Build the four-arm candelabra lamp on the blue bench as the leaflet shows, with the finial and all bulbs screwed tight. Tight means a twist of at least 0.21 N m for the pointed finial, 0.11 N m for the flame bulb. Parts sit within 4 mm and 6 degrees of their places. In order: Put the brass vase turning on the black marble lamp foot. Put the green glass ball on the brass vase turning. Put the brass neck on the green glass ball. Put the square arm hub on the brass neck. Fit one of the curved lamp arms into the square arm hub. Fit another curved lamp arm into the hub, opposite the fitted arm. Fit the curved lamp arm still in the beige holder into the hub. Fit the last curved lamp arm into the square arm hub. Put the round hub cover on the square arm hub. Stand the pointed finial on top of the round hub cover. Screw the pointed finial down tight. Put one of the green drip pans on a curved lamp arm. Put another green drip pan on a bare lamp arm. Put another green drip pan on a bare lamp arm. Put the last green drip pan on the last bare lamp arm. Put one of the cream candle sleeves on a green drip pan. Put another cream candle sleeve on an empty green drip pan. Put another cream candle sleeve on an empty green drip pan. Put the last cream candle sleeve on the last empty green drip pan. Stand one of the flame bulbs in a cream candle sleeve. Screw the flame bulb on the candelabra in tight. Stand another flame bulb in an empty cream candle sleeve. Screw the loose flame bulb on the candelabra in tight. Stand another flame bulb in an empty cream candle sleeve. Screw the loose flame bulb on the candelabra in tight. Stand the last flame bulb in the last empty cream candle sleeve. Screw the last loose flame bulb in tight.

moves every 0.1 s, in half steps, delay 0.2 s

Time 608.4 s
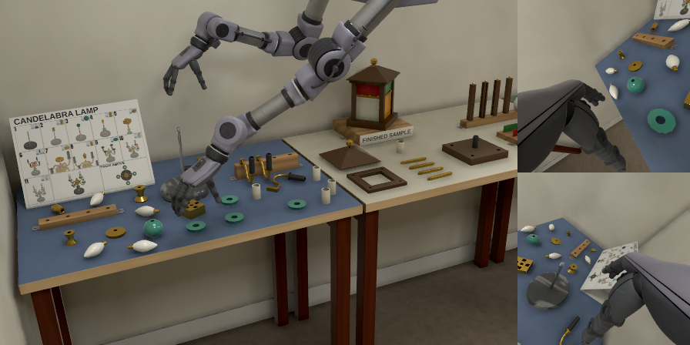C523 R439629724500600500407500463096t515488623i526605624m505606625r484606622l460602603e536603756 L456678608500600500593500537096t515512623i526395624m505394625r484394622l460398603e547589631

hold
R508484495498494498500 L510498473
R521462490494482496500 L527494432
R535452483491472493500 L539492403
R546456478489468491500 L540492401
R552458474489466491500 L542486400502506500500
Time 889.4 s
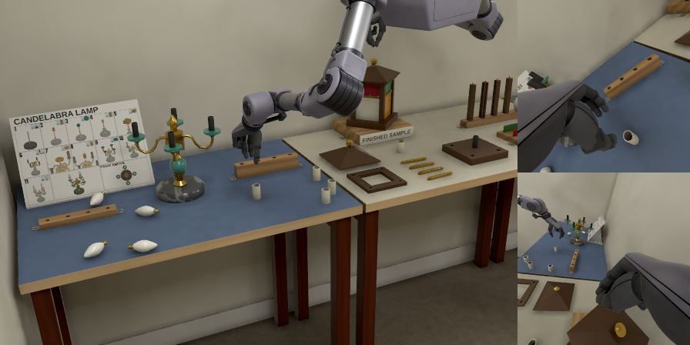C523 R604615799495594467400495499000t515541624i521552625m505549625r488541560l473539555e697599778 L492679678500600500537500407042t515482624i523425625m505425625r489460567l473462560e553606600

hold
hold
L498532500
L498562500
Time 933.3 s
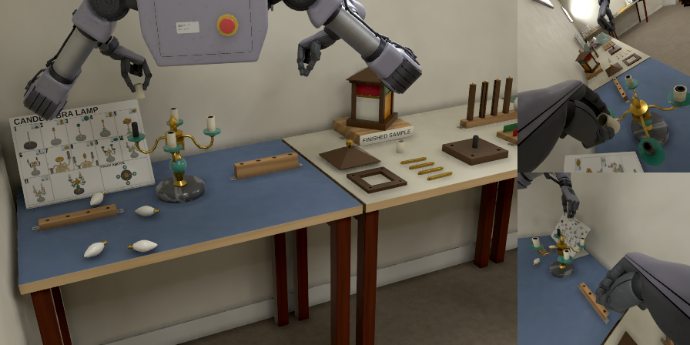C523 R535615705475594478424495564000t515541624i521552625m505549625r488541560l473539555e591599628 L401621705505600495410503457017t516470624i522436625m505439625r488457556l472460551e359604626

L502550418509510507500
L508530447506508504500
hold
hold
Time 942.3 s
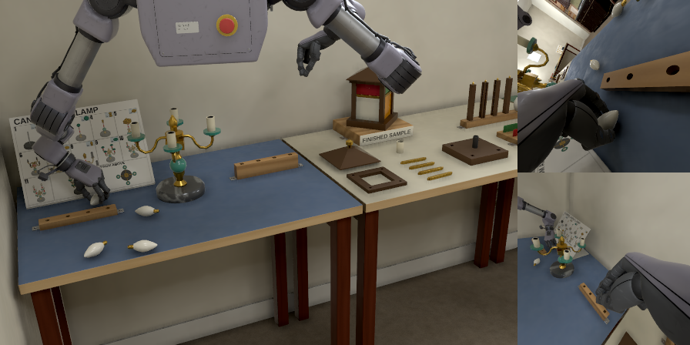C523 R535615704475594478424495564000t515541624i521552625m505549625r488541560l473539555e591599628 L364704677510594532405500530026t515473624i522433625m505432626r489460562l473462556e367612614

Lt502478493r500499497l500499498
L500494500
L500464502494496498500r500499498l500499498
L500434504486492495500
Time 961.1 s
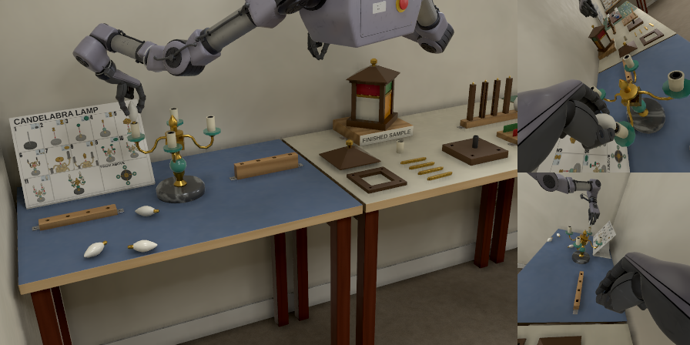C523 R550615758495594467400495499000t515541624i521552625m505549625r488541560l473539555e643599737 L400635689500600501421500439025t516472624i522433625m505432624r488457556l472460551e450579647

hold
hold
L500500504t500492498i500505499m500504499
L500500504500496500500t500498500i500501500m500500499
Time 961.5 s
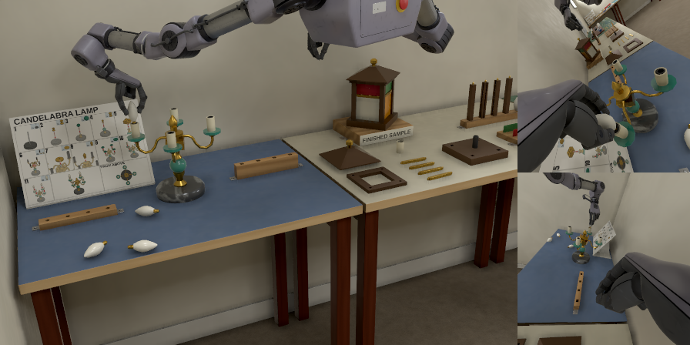C523 R550615758495594467400495499000t515541624i521552625m505549625r488541560l473539555e643599737 L400635689500600500416500446025t515472624i522433625m505432625r488457556l472460551e450576649

L500500504500492500500t501500500i500499500m500499500
L500500504500484500500i500499500m500499500
L498502504500462500500t500500499i500499500m500499500
L500502502500440500500t499501500i500499500m500498500
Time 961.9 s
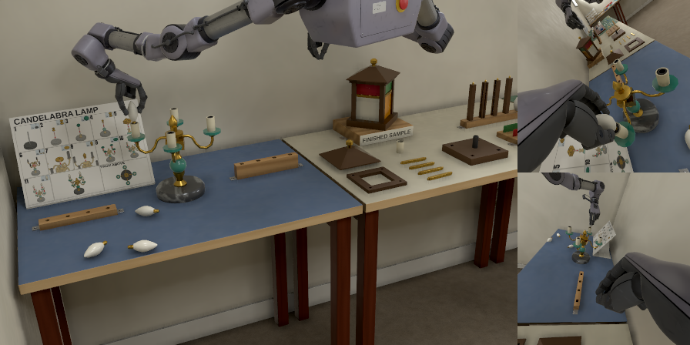C523 R550615758495594467400495499000t515541624i521552625m505549625r488541560l473539555e643599737 L400635690499600500418500443028t516474625i522432625m505431625r488457556l472460551e450579647

L504502500500424500500t499504500i500496500m500496500
L502500500502412498500t500506500i500495500m500496500r500501504l500502503
L502500500502402498500m500498500r500501505l500501504
L502500500502396500500t500502500i500499500r500501505l500501504
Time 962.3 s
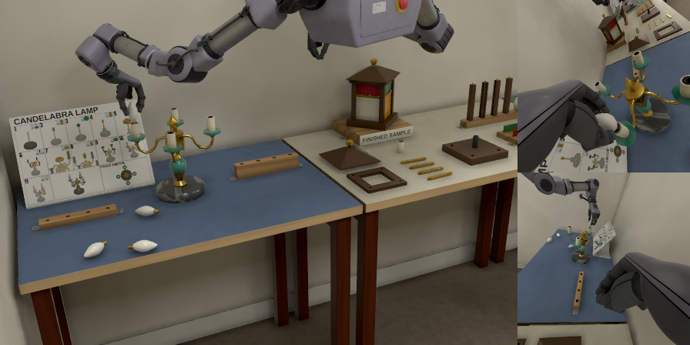C523 R550615758495594467400495499000t515541624i521552625m505549625r488541560l473539555e643599737 L400635690499600499450498413033t515477624i523429626m505428625r488457556l472460551e456596631

L502502502502396500500r500501506l500501505
L500502504502396500500r500501505l500501504
L500500502502396500500r500501504l500501504
L500500502500398502500
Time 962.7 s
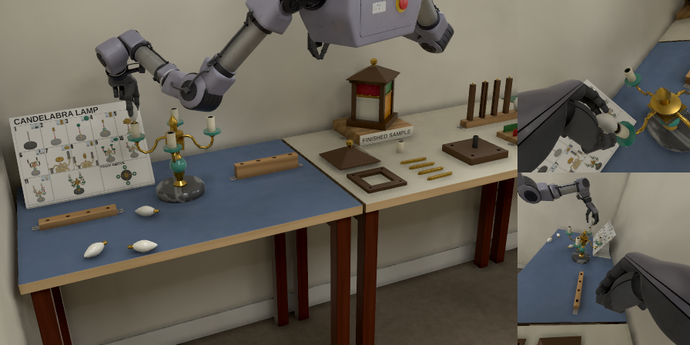C523 R550615758495594467400495499000t515541624i521552625m505549625r488541560l473539555e643599737 L400635690500600499522499402038t515480624i523427626m505426625r489459563l473462556e468609622

L500502500500396502500
L498502502500396502500
L498500502498396500500
L500500502498396500500
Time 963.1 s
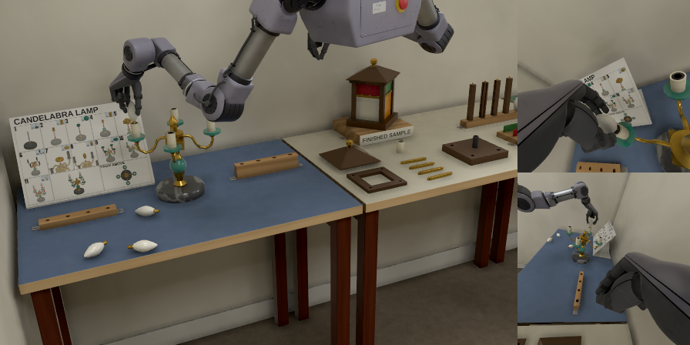C523 R550615758495594467400495499000t515541624i521552625m505549625r488541560l473539555e643599737 L400635690500600501582500443038t515480624i523427626m505427625r489460566l473462559e480615631

L500500502498398502500
L500500500498396502500
L498500502498396500500
L498500502498396500500
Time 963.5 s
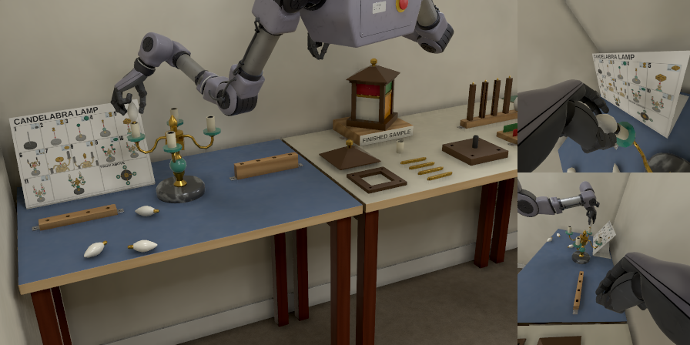C523 R550615758495594467400495499000t515541624i521552625m505549625r488541560l473539555e643599737 L400635690500600501599500514038t515480624i523427626m505427625r489460566l473462559e485612647

L500498500498408500500
L500498500498446500500
hold
L502500500
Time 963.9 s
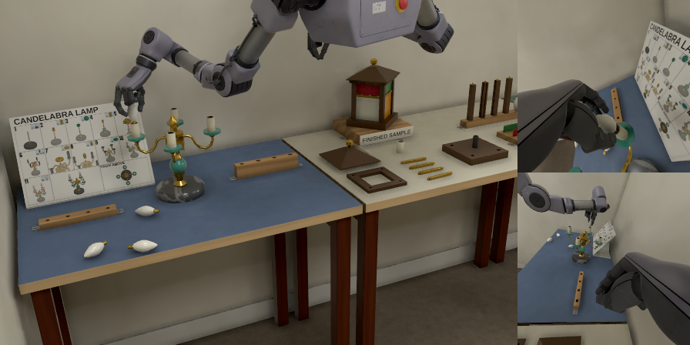C523 R550615758495594467400495499000t515541624i521552625m505549625r488541560l473539555e643599737 L399635690499600501569500573038t515480624i523427626m505427625r489460566l473462559e480602658

hold
Lt500497500i500503500m500502500
Lt500495500i499506500m500504500
Lt500495500m500504500
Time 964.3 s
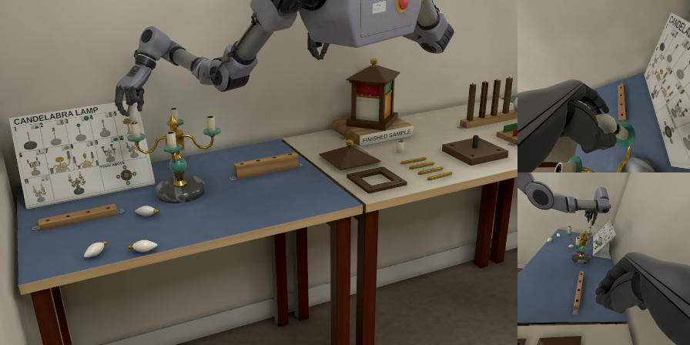C523 R550615758495594467400495499000t515541624i521552625m505549625r488541560l473539555e643599737 L400635691499600500567500574038t515480624i523427626m505427625r489460566l473462559e479602659

Lt500495500i500505500m500504500
L500500500500502500500t500496500m500504500
L500500500500504500500t500496499i500503499m500501500
L500500500500508500500t501490497i500506498m500503498r500500498l500500498
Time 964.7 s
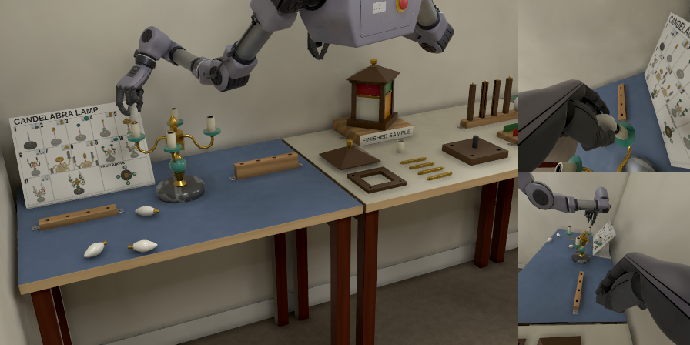C523 R550615758495594467400495499000t515541624i521552625m505549625r488541560l473539555e643599737 L400635691499600500567500574028t515475625i522433626m505432625r489460566l473462559e480602659

L500500500500516500500t501485496i499508498m500505498r500500497
L500500500500534500500l500500497
L500500500500568500500t501485497i499509498m500506499r500500497
L500502498500598500500t501485496m500506498r500500497l500500498
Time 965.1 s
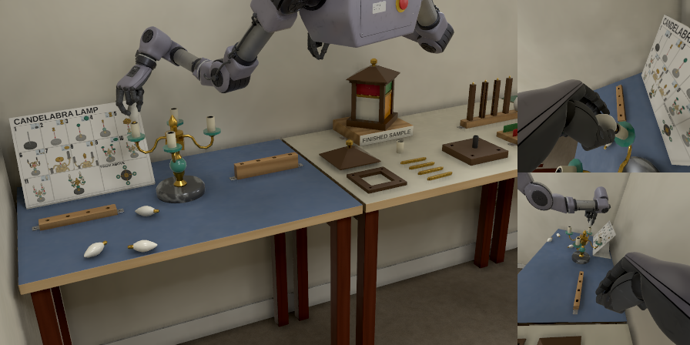C523 R550615758495594467400495499000t515541624i521552625m505549625r488541560l473539555e643599737 L400635691500600500574500568025t515473624i522433625m505433624r489460563l473462558e481604656

L500502498500610500500l500500498
L500502498500614500500r500500497l500500498
L502500496500616500500
L502500496500614500500r500499497l500499498
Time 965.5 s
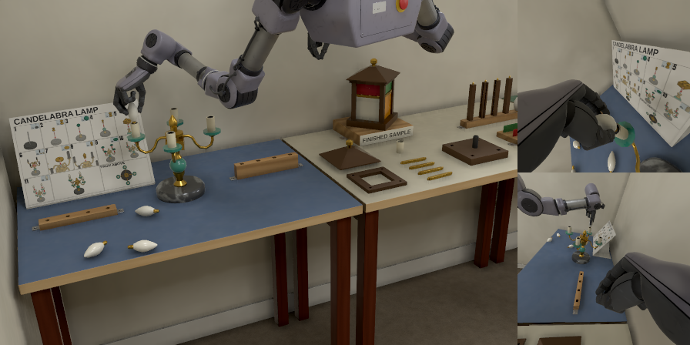C523 R550615758495594467400495499000t515541624i521552625m505549625r488541560l473539555e643599737 L400635691500600500600500506025t515474624i522434625m505433624r489460560l473462555e485614642

L500502496500614500500
L500502496500614500500
L500500496502612498500r500499499l500499498
L500500496502612496500
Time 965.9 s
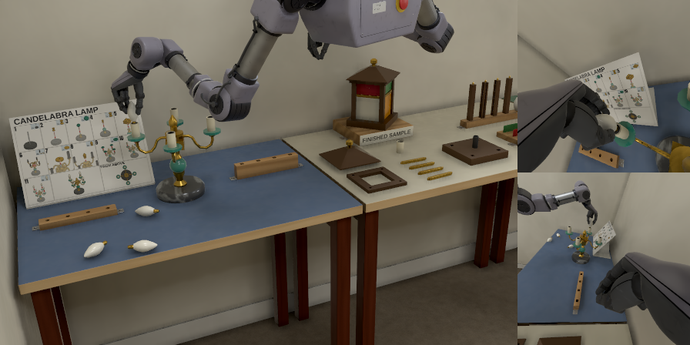C523 R550615758495594467400495500000t515541624i521552625m505549625r488541560l473539555e643599737 L400635690499600499572500430025t515473624i522434625m505433624r488459557l473461553e475614625

L498502494500614498500
L498502496500614498500
L498500496500612498500
L496500496500606496500
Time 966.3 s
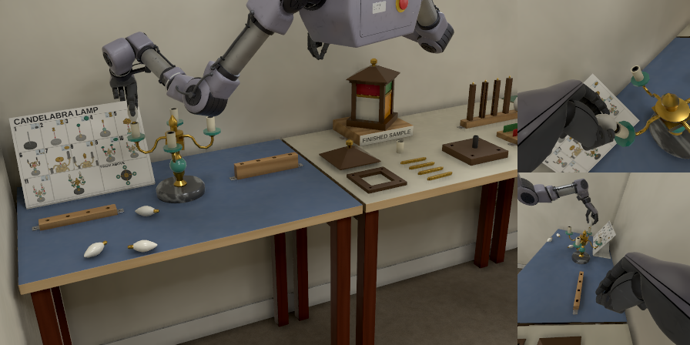C523 R550615758495594467400495500000t515541624i521552625m505549625r488541560l473539555e643599737 L400635690498600499497499400025t515473624i522433626m505433624r488458556l472460551e461603624

L498500496500586498500
L498500498498568498500
L498500498498560498500
L500500498498550498500
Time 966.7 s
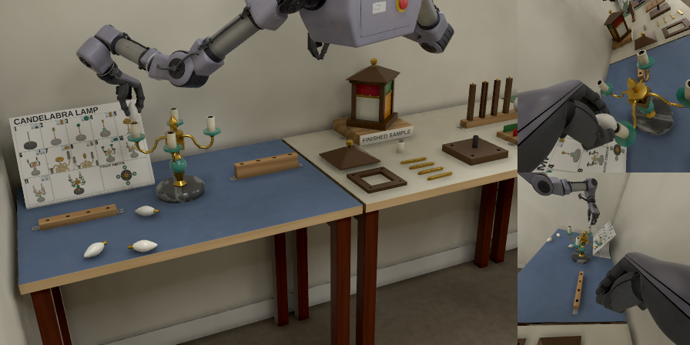C523 R550615758495594467400495499000t515541624i521552625m505549625r488541560l473539555e643599737 L400635690499600501434500425025t516473624i522433626m505433624r488458556l472460551e452587640

L502500498498526500500
hold
L500500498
L500500498498500500500
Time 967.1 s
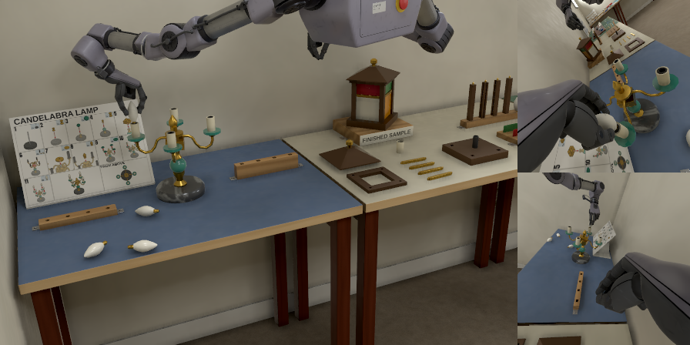C523 R550615758495594467400495499000t515541624i521552625m505549625r488541560l473539555e643599737 L400635690500600501416500446025t515472624i522433626m505433624r488458556l472460551e450576648

L500500500t500492498i500506498m500503499r500499500
L500500502t500499500i500501500m500501500r500499500
L500500504500496500500t500501500i500499500m500499500r500501500
L500500504500490500500i500499500r500501500
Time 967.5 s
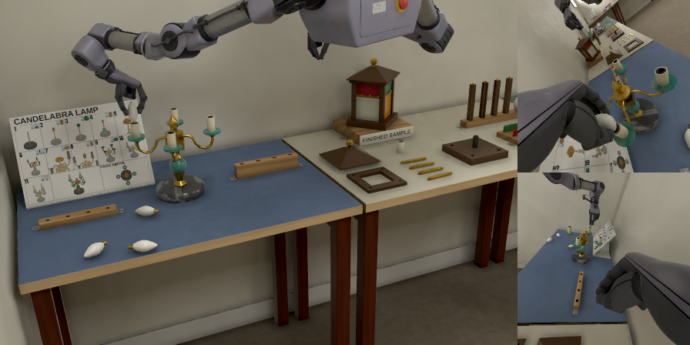C523 R550615758495594467400495499000t515541624i521552625m505549625r488541560l473539555e643599737 L400635690500600500416500446025t515473624i522433625m505432625r488458556l472460551e450575649

L500500502500476500500i500499500m500499500
L500500502500454500500t500500499i500499500m500498500
L502502500500438500500t500504500i500495500m500495500
L502502500500424500500t500505500i501494500r500501504l500501504
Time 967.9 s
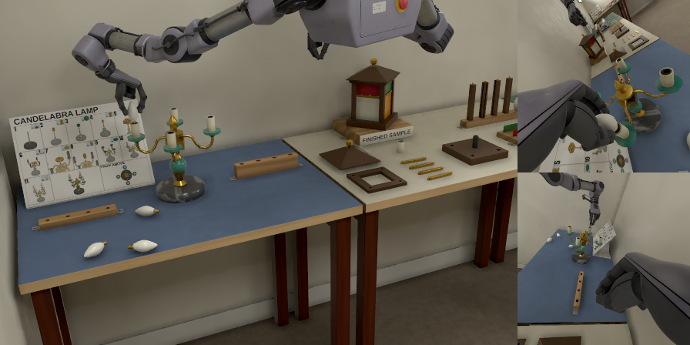C523 R550615758495594467400495499000t515541624i521552625m505549625r488541560l473539555e643599737 L400635690499600500424499435029t515475624i522431626m505431625r488458556l472460551e452585643

L502502502502410500500i500496500r500501505l501502505
L502502500502400500500r500502506l500502506
L502500500502398500500m500500501r500501506l500501505
L500500502502398502500
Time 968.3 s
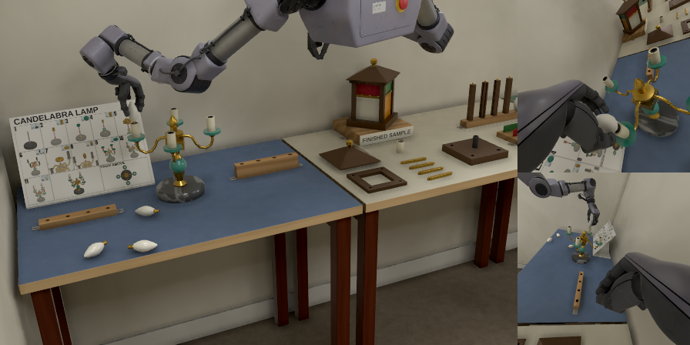C523 R550615758495594467400495499000t515541624i521552625m505549625r488541560l473539555e643599737 L400635690500600499472499404038t515480624i523426626m505427625r489459560l473462555e460601626

L498500502502396502500
L498502502502398502500
L498500502502396502500r500500501
L500502502500396502500
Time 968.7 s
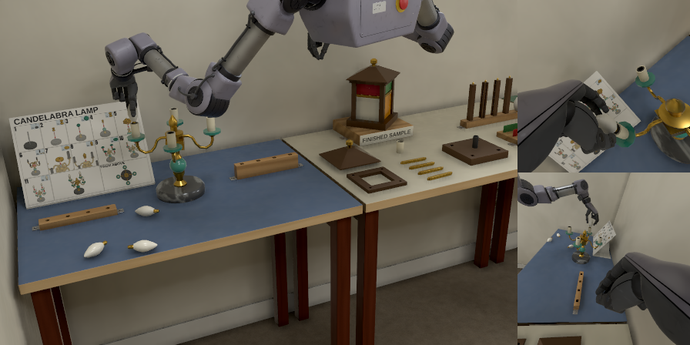C523 R550615758495594467400495499000t515541624i521552625m505549625r488541560l473539555e643599737 L400635690500600500544500410039t515480624i523426626m505427626r489460565l473463559e472612623

L500500500498398500500
L498500502498396500500
L498500502498396500500
L498502502496396500500
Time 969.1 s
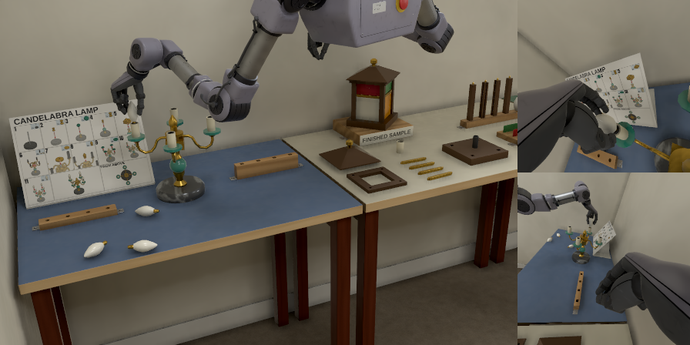C523 R550615758495594467400495499000t515541624i521552625m505549625r488541560l473539555e643599737 L400635690501600501593500464039t515480624i523426626m505427626r489460566l473463559e483615636

L498500500496398500500
L500500502496396500500
L500500502496396500500
L500498500496420500500
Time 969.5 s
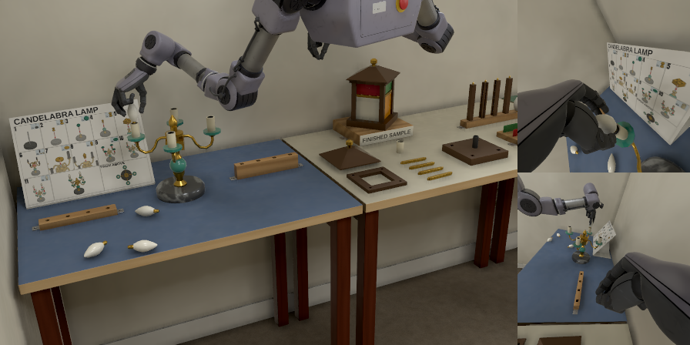C523 R550615758495594467400495499000t515541624i521552625m505549625r488541560l473539555e643599737 L399635690500600501593499537039t515480624i523426626m505427626r489460566l473463559e483608652

L500496500498460500500
hold
hold
L500500500
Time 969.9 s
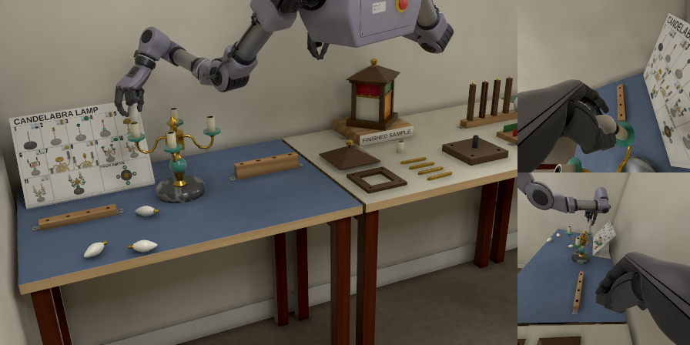C523 R550615758495594467400495499000t515541624i521552625m505549625r488541560l473539555e643599737 L399635691499600501566500575039t515480624i523426626m505427626r489460566l473463559e479601659

Lt500497501i500505500m500504500
Lt500496501i499506500m500506500
Lt500495500i499506500
L500500500500502500500t500494500i500505500m500504500
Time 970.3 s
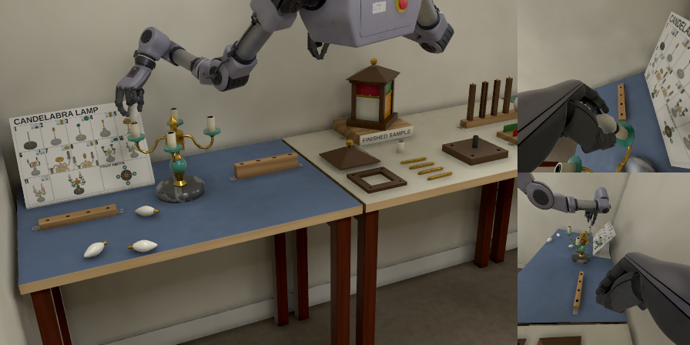C523 R550615758495594467400495499000t515541624i521552625m505549625r488541560l473539555e643599737 L400635690500600500567500575033t515478625i523430626m505430626r489460566l473463559e479601659

L500500500500504500500t501495499i500503499m500502499
L500500500500506500500t501491498i500504499m500504498r500500498l500500498
L500500500500510500500t501489497i500505498m500505498r500500497
L500500500500518500500l500500497
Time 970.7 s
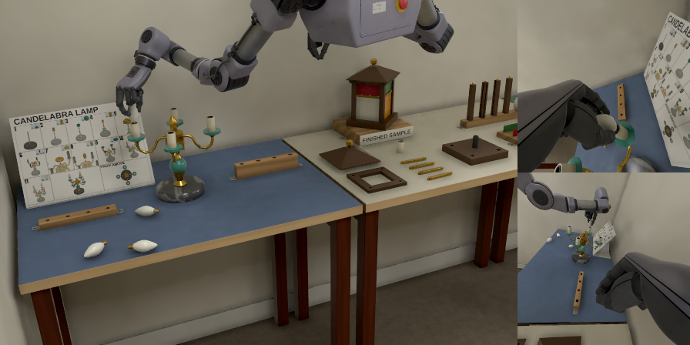C523 R550615758495594467400495499000t515541624i521552625m505549625r488541560l473539555e643599737 L400635690500600500568500573027t515474625i522433625m505432625r489460566l473463559e480602658

L500500500500544500500t500488497i499507498m500507498r500500497
L500500500500578500500r500500497l500500498
L502500498500604500500l500500498
L502500498500610500500t501486497r500500497l500500498
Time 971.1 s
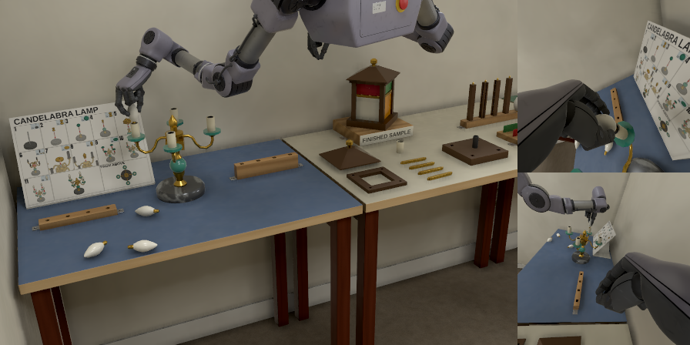C523 R550615758495594467400495499000t515541624i521552625m505549625r488541560l473539555e643599737 L400635691500600500588500547025t515474624i522434625m505433625r489460562l473463556e483608653

L502500498500612502500t501485496i499507498m500508497l500499498
L500500498500616500500r500499497l500499498
L500500498500614500500l500499498
L500500498502612500500t500484496r500499498l500499498
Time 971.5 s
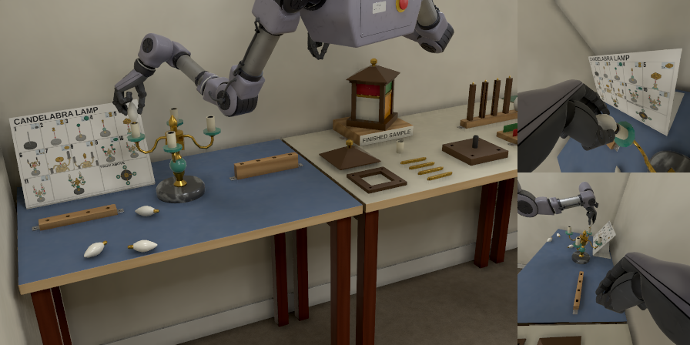C523 R551615758495594467400495500000t515541624i521552625m505549625r488541560l473539555e643599737 L400635691500600499595500468025t515474624i522434625m505433625r489460559l473462553e483615636

L500500498502612500500
L500500498500612498500
L498500496500614498500r500498499l500499499
L498500496502614498500
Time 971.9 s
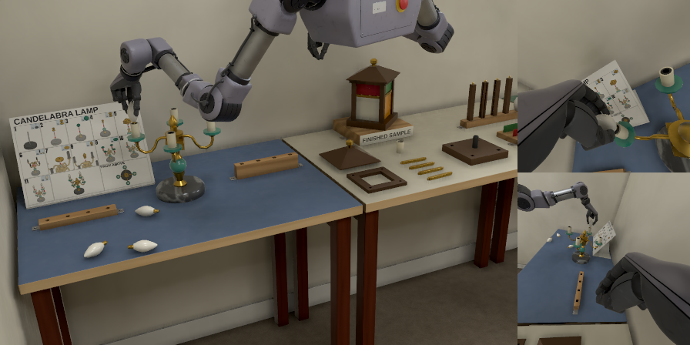C523 R550615758495594467400495500000t515541624i521552625m505549625r488541560l473539555e643599737 L400635690499600499542499409025t515474624i522434625m505433625r488459557l472461551e471611622

L498500496502614496500
L496500498500614496500
L496500498500600498500
L498500498500580498500
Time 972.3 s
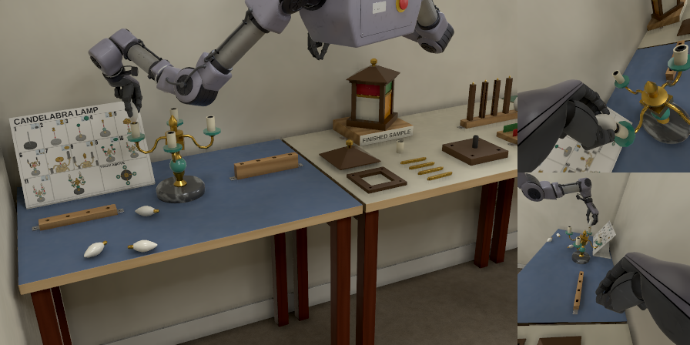C523 R550615758495594467400495500000t515541624i521552625m505549625r488541560l473539555e643599737 L400636690499600499462499408025t515473624i522433625m505433625r488457556l472460550e457598630

L498500500498564500500
L498500500498556500500
L500498500498544498500
hold
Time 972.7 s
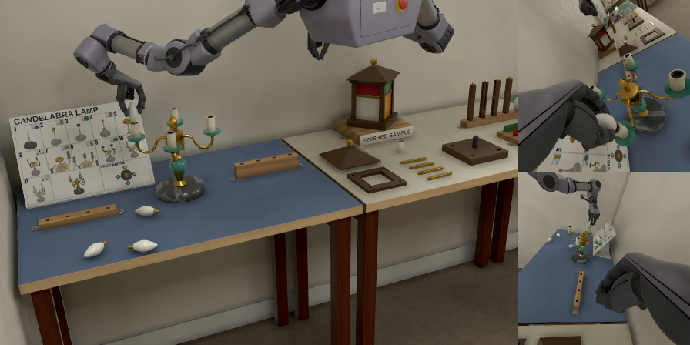C523 R551615758495594467400495499000t515541624i521552625m505549625r488541560l473539555e643599737 L400636690499600500422499438025t516473624i522433625m505433625r488457556l472460550e451581645

L500498500498506500500
hold
hold
Lt500493498i500504499m500504499
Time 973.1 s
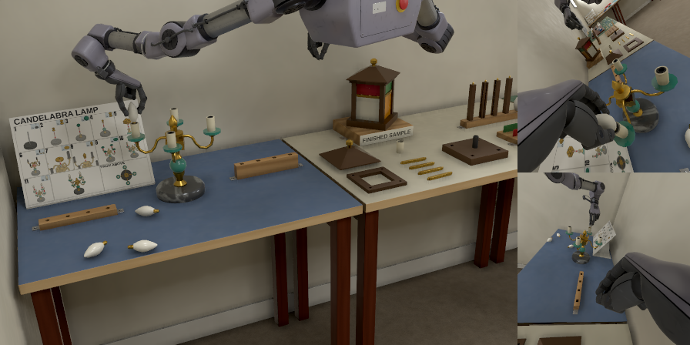C523 R550615758495594467400495499000t515541624i521552625m505549625r488541560l473539555e643599737 L400636690499600500416500446025t515473624i522433625m505433625r488457556l472460550e450575649

L500500502500498500500t501500500i500501500m500501500
L500500502500492500500t500501500i500499500m500499500
L500500500500484500500
L500500500500464500500t499500500i500499500m500499500
L500502500500442500500t500501500i500499500m500499500
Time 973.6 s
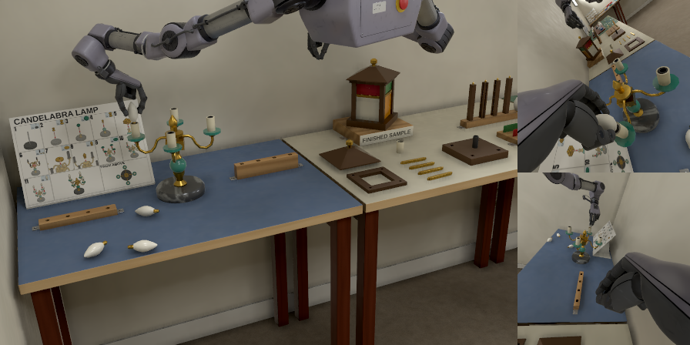C523 R550615758495594467400495499000t515541624i521552625m505549625r488541560l473539555e643599737 L400636690499600500418499443028t516475625i522432625m505432625r488457556l472460550e450579647

L502502500500430500500t500505500i500495500m500495500
L502502500502414500500t500505500i501494500r500502505l500501504
L502500502502404500500r500503506l501502506
L502502500502398500500i500499500r500503507l501502507
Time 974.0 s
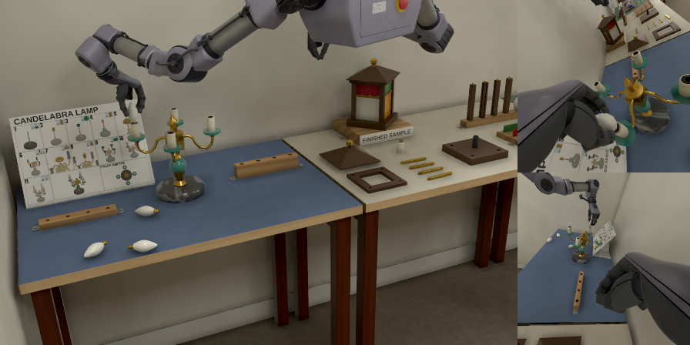C523 R550615758495594467400495499000t515541624i521552625m505549625r488541560l473539555e643599737 L400635690499600499449498414034t515477625i523428625m505429625r488457556l472460551e456596632

L500500502502396500500i500501500r500501505
L500500502502396500500r500500504l500500503
L500502502502398502500
L500502502502398502500l500500501
